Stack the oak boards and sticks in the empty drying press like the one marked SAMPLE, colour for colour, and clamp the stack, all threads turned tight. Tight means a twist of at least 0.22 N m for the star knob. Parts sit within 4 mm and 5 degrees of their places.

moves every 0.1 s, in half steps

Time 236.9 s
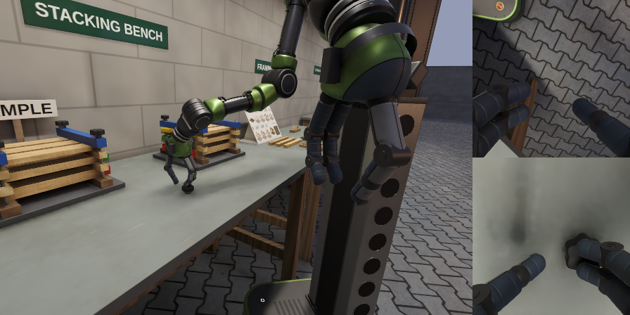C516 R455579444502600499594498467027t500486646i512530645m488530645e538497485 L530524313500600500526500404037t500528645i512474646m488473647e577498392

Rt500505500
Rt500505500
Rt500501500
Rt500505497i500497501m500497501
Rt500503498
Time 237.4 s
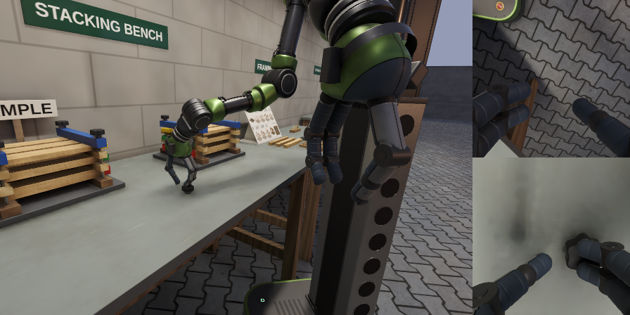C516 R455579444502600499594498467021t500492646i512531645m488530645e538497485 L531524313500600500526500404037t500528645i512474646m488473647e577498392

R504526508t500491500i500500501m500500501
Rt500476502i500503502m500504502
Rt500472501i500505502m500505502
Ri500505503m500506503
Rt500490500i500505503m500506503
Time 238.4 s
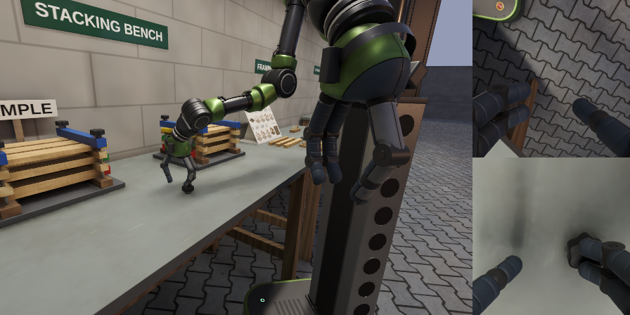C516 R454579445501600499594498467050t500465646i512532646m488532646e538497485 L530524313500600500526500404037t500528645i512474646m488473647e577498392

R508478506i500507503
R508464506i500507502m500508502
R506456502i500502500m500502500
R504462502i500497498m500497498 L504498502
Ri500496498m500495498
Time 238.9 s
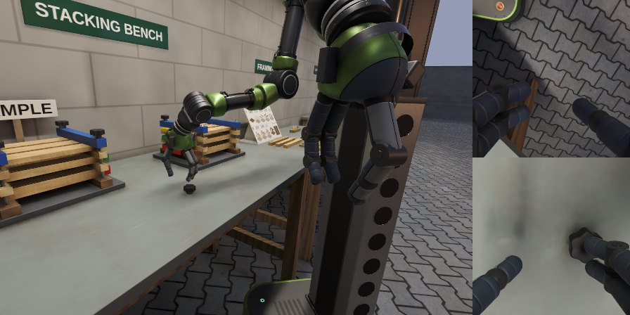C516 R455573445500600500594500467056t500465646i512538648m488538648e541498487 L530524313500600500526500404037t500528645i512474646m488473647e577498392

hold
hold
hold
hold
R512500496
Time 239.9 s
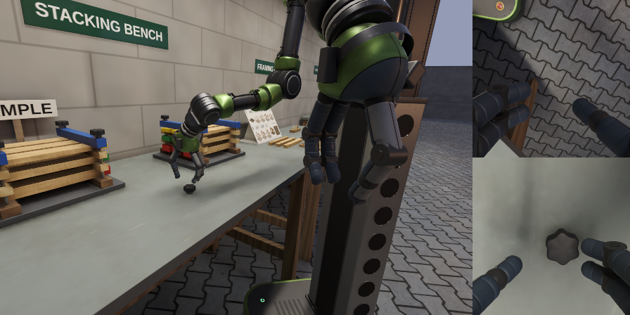C516 R462575442500600500593500463053t500465646i512535647m488535647e544498488 L530524313500600500526500404037t500528645i512474646m488473647e577498392

R516548494m500495500
R506540498t500505500i500495500m500495500
R502524500t500506500i500494500m500495500
Rt500506500i500494500m500495500
Rt500506500i500494500m500494500
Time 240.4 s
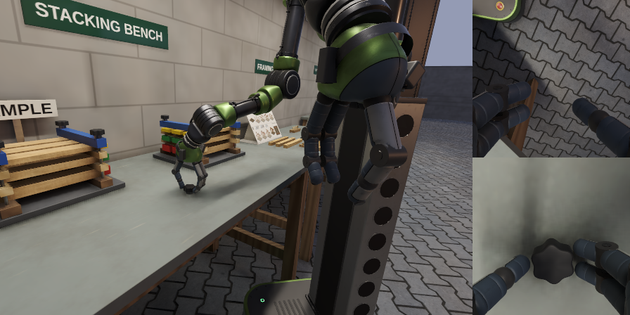C516 R464582441500600500593500463037t500473646i512527647m488528647e543498487 L530524313500600500526500404037t500528645i512474646m488473647e577498392

Rt500506500i500494500m500494500
R502500502t500501500i500499500m500494500
Rt500506498i500496499m500496499
Rt500514495i500490497m500491497
Rt500522491i500484494m500485494
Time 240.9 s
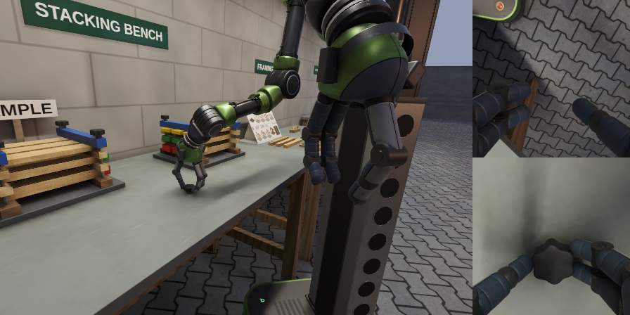C516 R464582441500600500593500463031t500476645i512525647m488525647e543498487 L530524313500600500526500404037t500528645i512474646m488473647e577498392

Rt500522491i500482494m500483494
hold
R502492502
R502480502
R502454504
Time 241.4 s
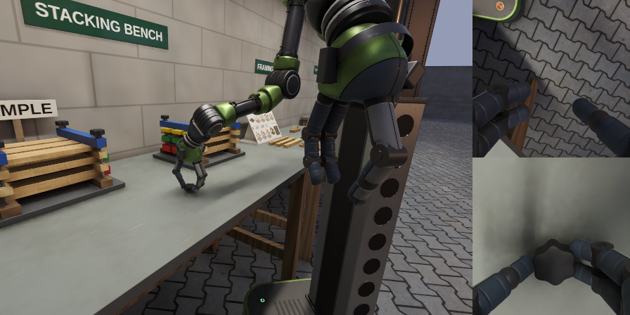C516 R464582441500600500593500463030t500477645i512524647m488525647e543498487 L530524313500600500526500404037t500528645i512474646m488473647e577498392

R502424508
R502394524
R503374546500502500500
R504370576500504498500
R506380604500506498500
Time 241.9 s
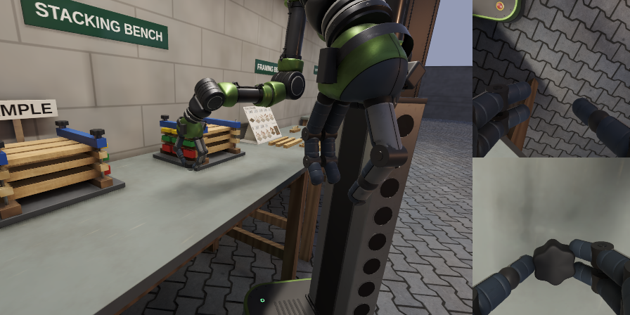C516 R464561448500600500592500462030t500477645i512524647m488525647e549498492 L530524313500600500526500404037t500528645i512474646m488473647e577498392

R505394628500506498500
R505408640500506498500
R505416648500506498500
R505420648500506498500
R505420650500506498500
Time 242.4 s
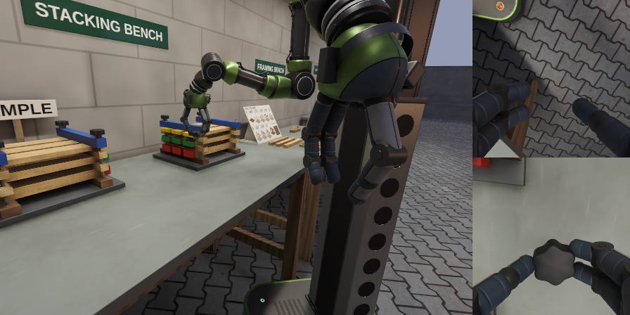C516 R464542473501600499591498458030t500477645i512524647m488525647e560498497 L530524313500600500526500404037t500528645i512474646m488473647e577498392

R505422648502506498500
R505426642502506500500
R503432628502506500500
R504444604
R502460574
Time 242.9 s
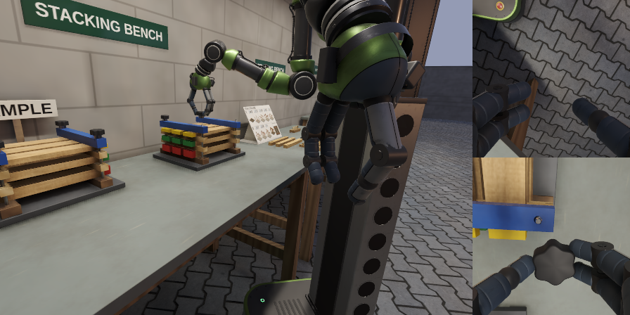C516 R465526504502600498589497454030t500477645i512524647m488525647e561498494 L530524313500600500526500404037t500528645i512474646m488473647e577498392

R503476546502502498500
hold
hold
Rt500520493i500482494m500482494
hold
hold
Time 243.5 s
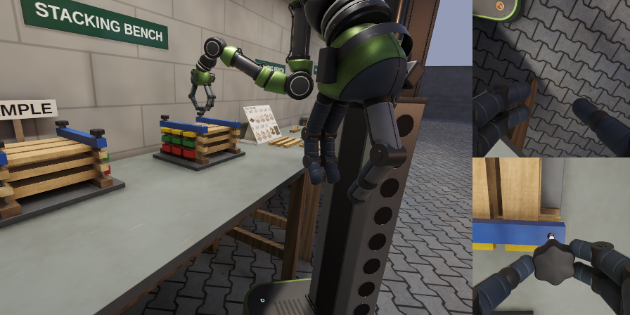C516 R465523510503600499588497453030t500477645i512524647m488524647e559498494 L530524313500600500526500404037t500528645i512474646m488473647e577498392

hold
R502510500
R502524500
R502546500
R500562500
R502560500
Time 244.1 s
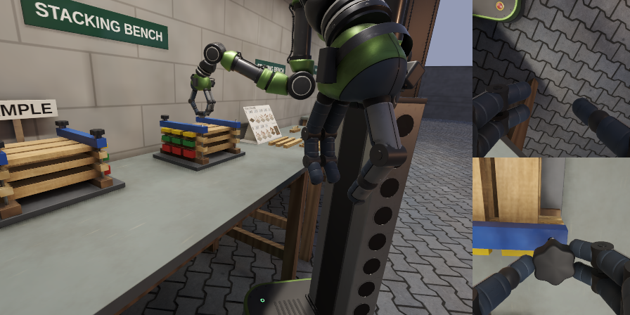C516 R465529510503600499588497453030t500477645i512524647m488524647e561498493 L530524313500600500526500404037t500528645i512474646m488473647e577498392

R502548500
R502532500
R502520500500504502500
R502510502500524502500
R502504502498550502500
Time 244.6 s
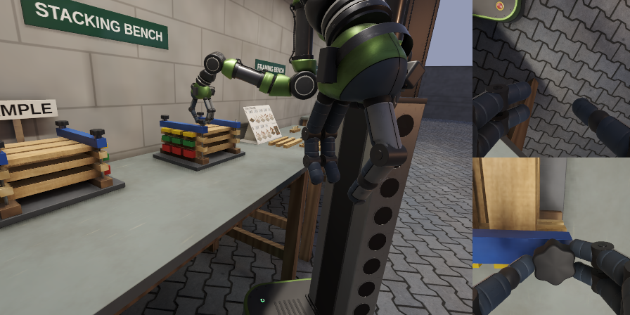C516 R465536510503600499587497450030t500477645i512524647m488524646e563498493 L530524313500600500526500404037t500528645i512474646m488473647e577498392

R502502502498576500500
R502502502500592500500
R502502502500600500500
R502502502500602500500
R502502502500598500500
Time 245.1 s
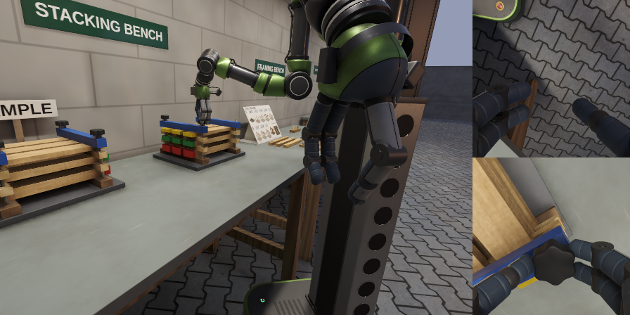C516 R465536510501600497542497409030t500477645i512524647m488524646e556498494 L530524313500600500526500404037t500528645i512474646m488473647e577498392

R502500502500586500500
R502498502500558500500
R500496502
R500494502
hold
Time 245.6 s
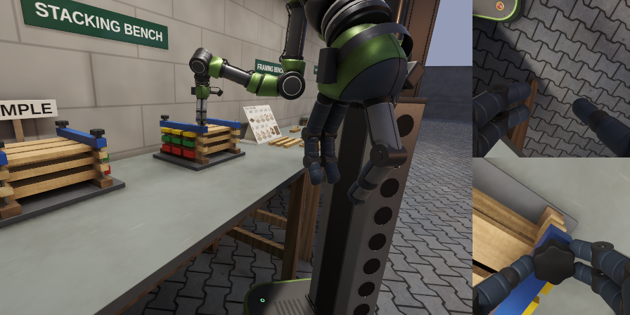C516 R466536510500600497504497400030t500477645i512524647m488524646e551498494 L530524313500600500526500404037t500528645i512474646m488473647e577498392

R500496500500502500500
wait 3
Rt500510497i500491497m500491497
Rt500499500i500499500m500499500
R500496502t500499500i500501500m500501500
Rt500498500i500502500m500503500
Rt500497500i500504500m500504500
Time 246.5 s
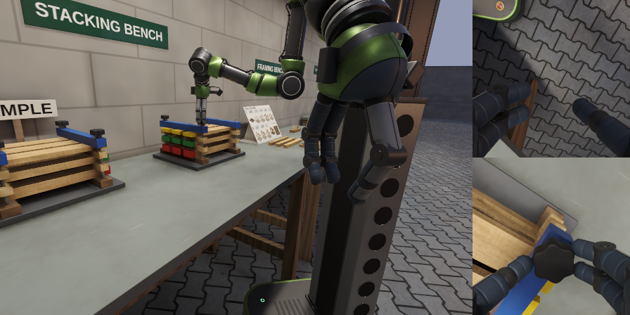C516 R465536510500600497504497400035t500474645i512527647m488527647e550498494 L530524313500600500526500404037t500528645i512474646m488473647e577498392

Rt500492500i500507500m500507500
Rm500505500
hold
hold
Rm500501500
R502498494502500500500
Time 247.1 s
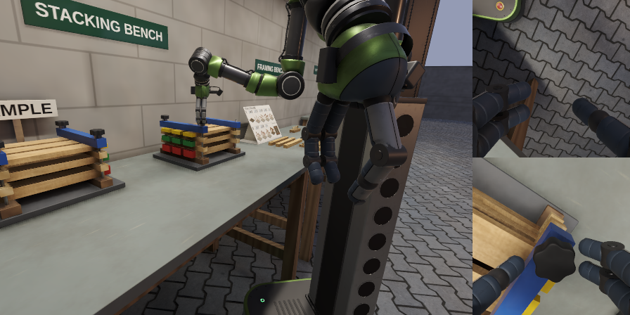C516 R465536510500600497503497400049t500467645i512533647m488532647e550498494 L530524313500600500526500404037t500528645i512474646m488473647e577498392

R502496482504500500500t500499501
R519496470506492500500
R543496467504476502500
R557498461502462502500
R551498447500454500500t500503499
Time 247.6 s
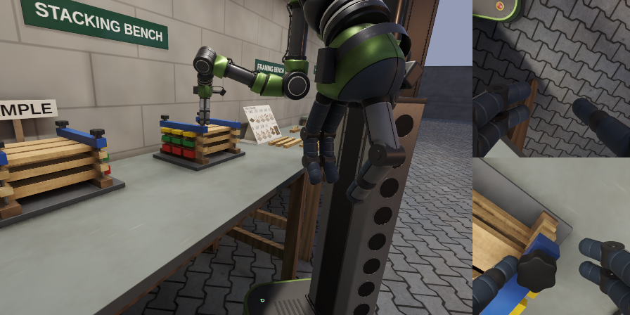C516 R470535505500600500514500401055t500461646i512533647m488533647e557498495 L529524313500600500526500404037t500528645i512474646m488473647e577498392

R523498438500450500500t500506499
R485500440500450500500t500509499
R453498461500448502500t500510499
R432498497498446502500t500504499
R445504537498448500500t500499500
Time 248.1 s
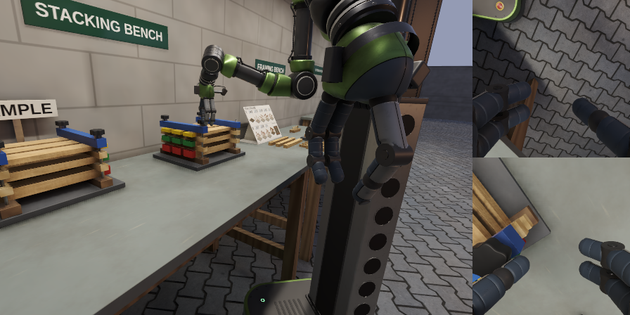C516 R469535496500600500547500412044t500472645i512533647m488533647e560498496 L531524313500600500526500404037t500528645i512474646m488473647e577498392

R473504569498448500500t500496500
R510502578500454502500t500493501
R547500573500460502500t500492502
R573500546502470502500t500495501
R580502510
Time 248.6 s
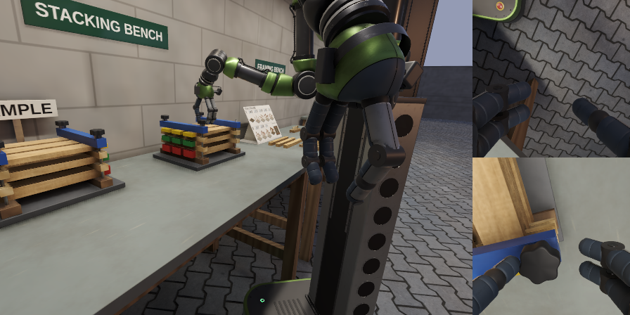C516 R470535508500600500572500431054t500462646i512533647m488533647e568497494 L530524313500600500526500404037t500528645i512474646m488473647e577498392

R563502471
R537500441t500505500
R501500430t500506500
R461500435498498500500t500507500
R433500463t500502500
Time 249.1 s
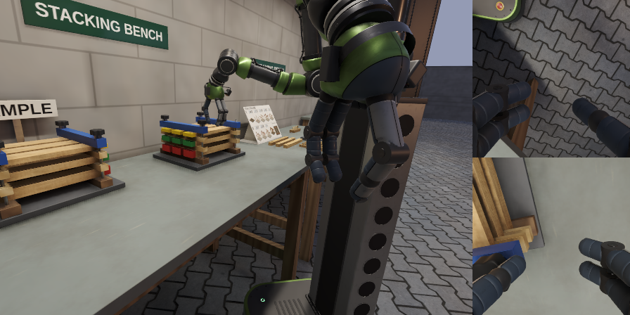C516 R477536500499600500574501433046t500470645i512533647m488533647e574496497 L531524313500600500526500404037t500528645i512474646m488473647e577498392

R426502500t500498500
R441502537t500494501
R469502563t500492501
R507502570t500491501
R543502563t500492501
